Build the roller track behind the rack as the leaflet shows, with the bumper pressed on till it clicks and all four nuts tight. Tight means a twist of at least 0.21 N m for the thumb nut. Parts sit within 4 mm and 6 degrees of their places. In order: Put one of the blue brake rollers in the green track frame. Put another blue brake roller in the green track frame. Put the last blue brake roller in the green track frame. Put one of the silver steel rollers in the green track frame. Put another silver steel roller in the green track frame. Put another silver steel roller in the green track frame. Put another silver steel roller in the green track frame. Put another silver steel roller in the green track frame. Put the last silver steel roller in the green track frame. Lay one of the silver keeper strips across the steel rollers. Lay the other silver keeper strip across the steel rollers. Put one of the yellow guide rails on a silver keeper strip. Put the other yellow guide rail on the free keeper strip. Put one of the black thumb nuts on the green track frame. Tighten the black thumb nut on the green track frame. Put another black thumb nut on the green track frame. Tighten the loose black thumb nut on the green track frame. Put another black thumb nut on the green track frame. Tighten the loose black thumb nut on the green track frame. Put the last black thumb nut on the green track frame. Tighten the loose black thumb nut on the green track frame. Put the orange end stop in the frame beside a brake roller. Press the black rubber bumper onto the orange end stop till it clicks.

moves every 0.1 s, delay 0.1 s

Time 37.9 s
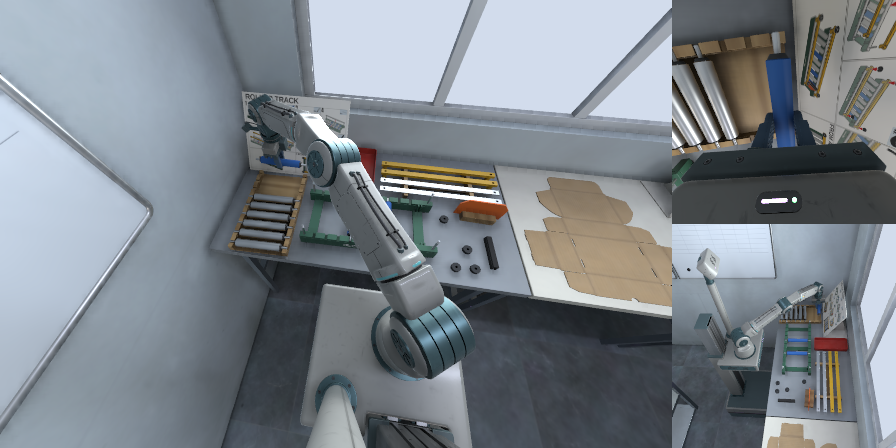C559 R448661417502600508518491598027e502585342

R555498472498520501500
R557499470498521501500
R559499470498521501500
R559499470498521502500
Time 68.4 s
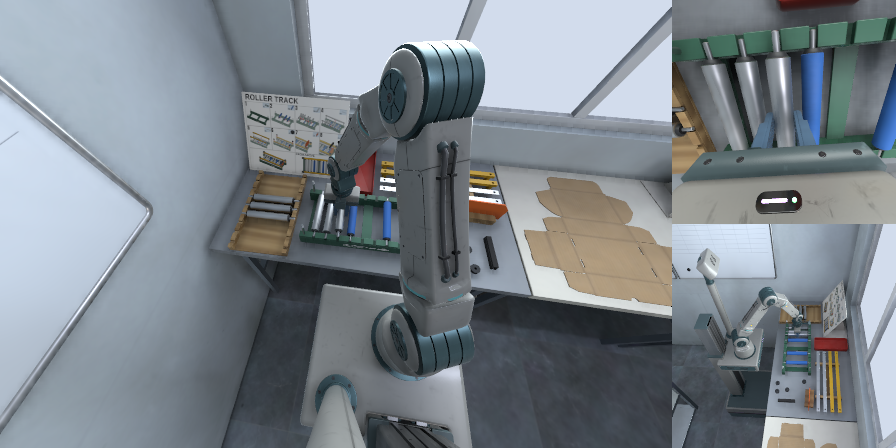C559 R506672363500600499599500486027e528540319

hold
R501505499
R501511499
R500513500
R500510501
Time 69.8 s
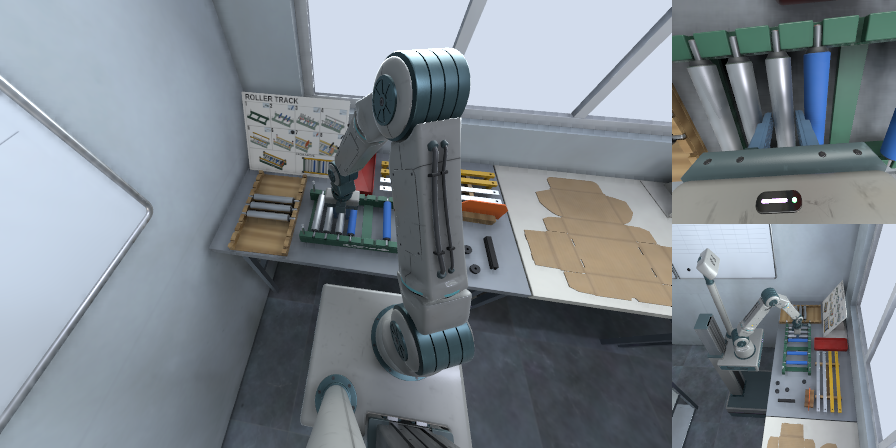C559 R506677363500600499599500486032e527543322

R500485499
R500471500
R500457500
R490454500500493500500
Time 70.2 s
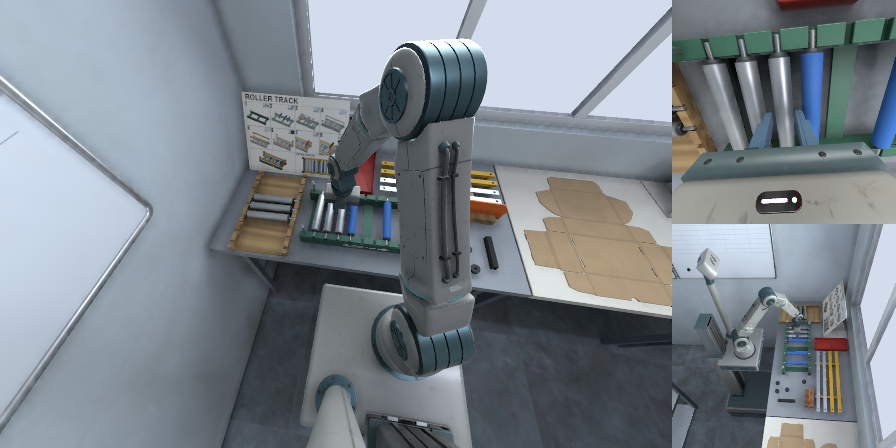C559 R506669363500600499599500486032e528540318

R473463500500482500500
R459478502500473500500
R452491503499469499500
R450498502499467500500
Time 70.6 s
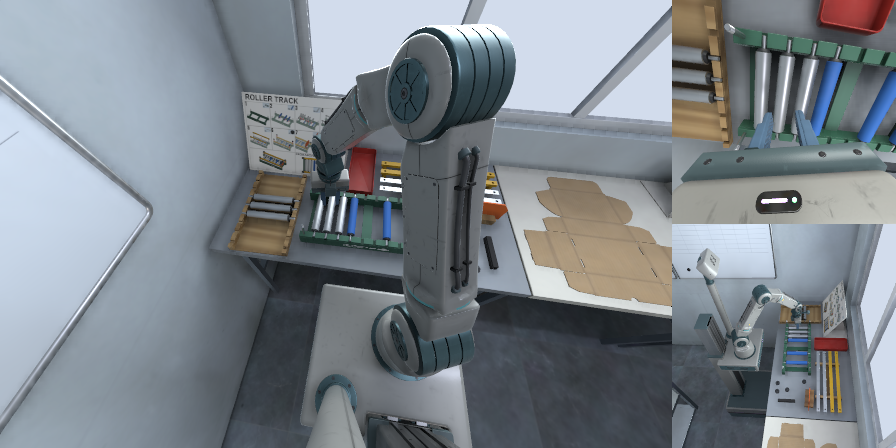C559 R494655364500600500599500514032e529534311

R449501502500467500500
R449501502500467500500
R449500501500467500500
R450500502500467501500
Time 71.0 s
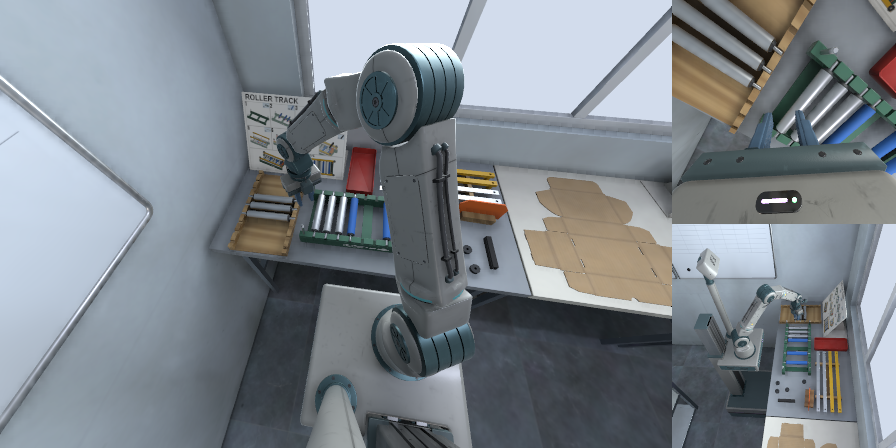C559 R476655365501600499585500553032e521540317

R450500502500467501500
R451500502500467501500
R451501502501468500500
R456507502501472500500
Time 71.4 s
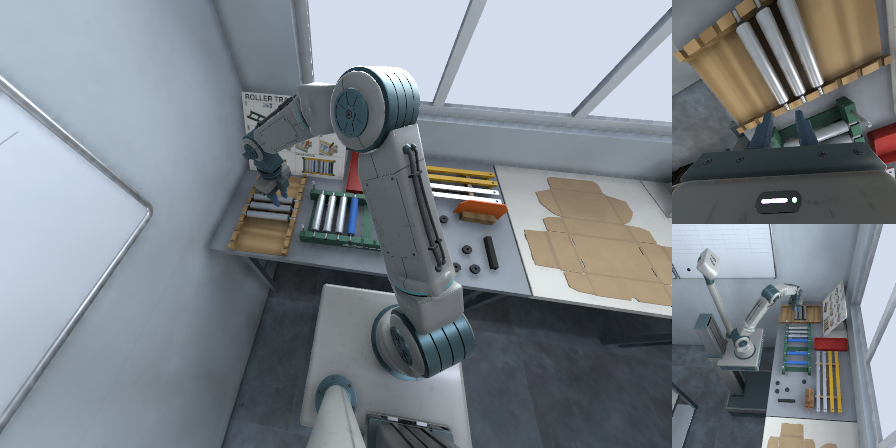C559 R452655366501600499545501589032e513548323

R464517501500477501500e481527516
R475526501500483501500e485527516
R486530501500490501500
R493528500500495500500
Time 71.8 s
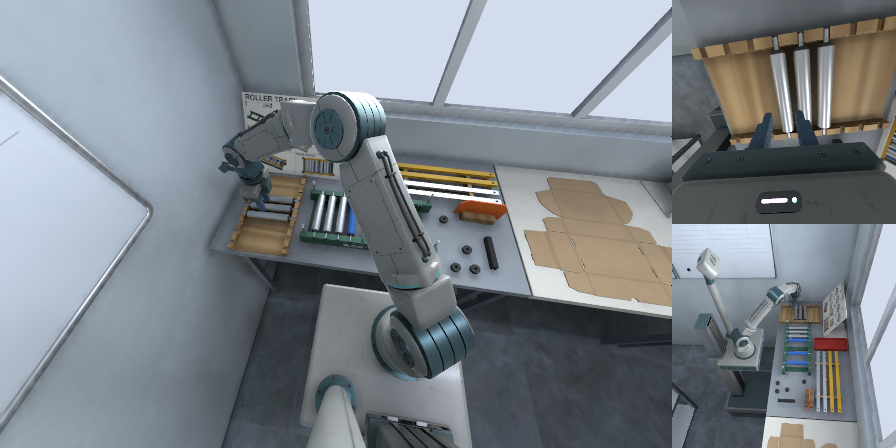C559 R440662367501600499518501598032e505559329

R498521500
R500512500
R500505500
hold
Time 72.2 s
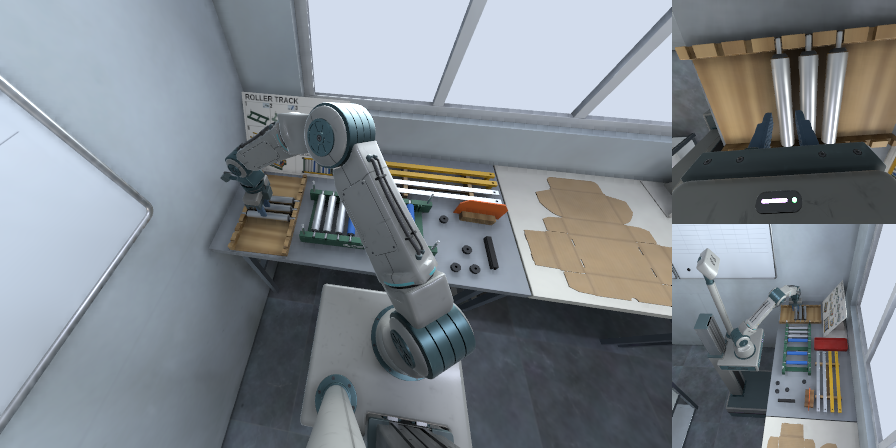C559 R438671367501600499513501599032e502564332

hold
hold
hold
R501507500501500501500
R501515501
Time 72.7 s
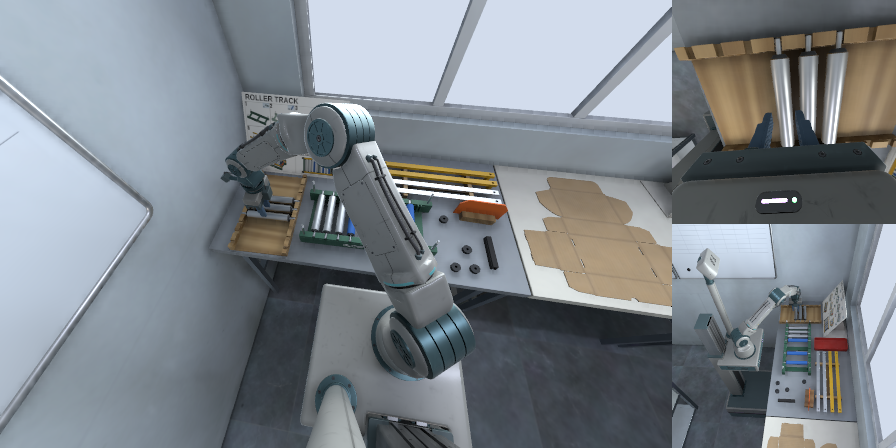C559 R438671367501600499513501599032e502565332

R501520500
R500519500
R501516500
R501512500
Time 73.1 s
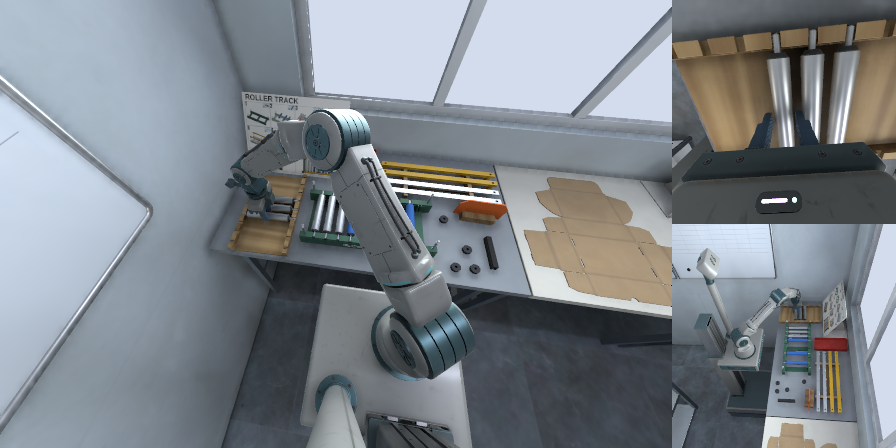C559 R438679367500600500513500599032e501568333

R500507500
R500503500500500500468
hold
hold
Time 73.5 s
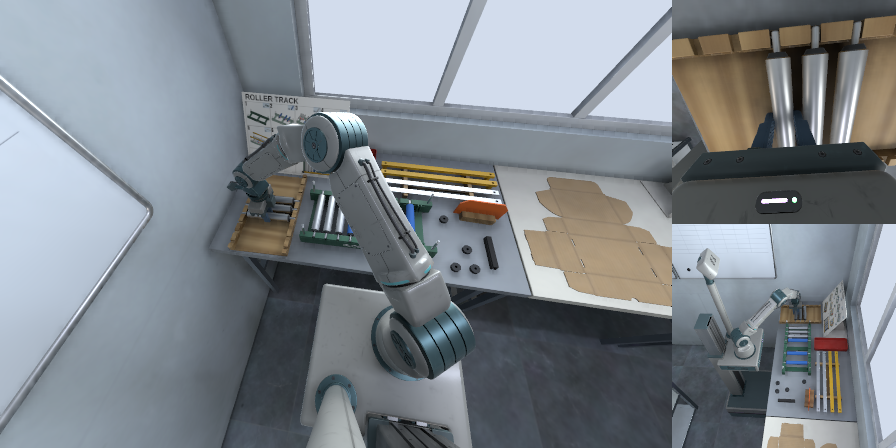C559 R438682367500600500513500599027e500570334

hold
R500498500
R500491500
R500481500
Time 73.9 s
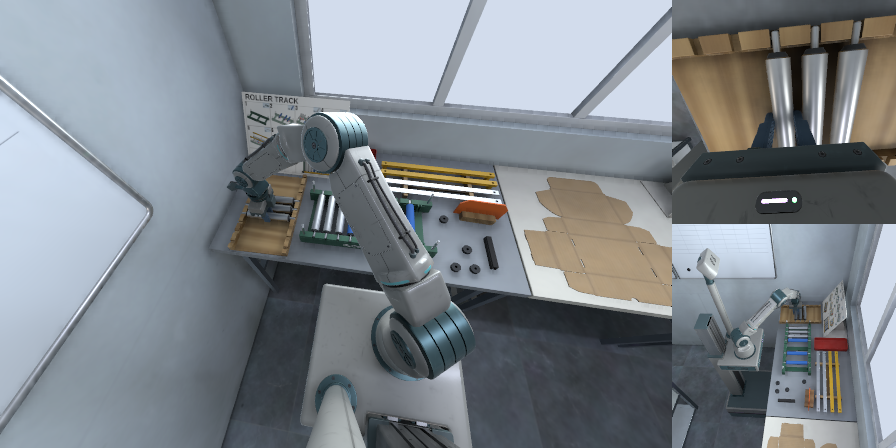C559 R438682367500600500513500599027e500570334

R501466499
R503454499500501500500
R511448499500506500500
R523452498500512500500
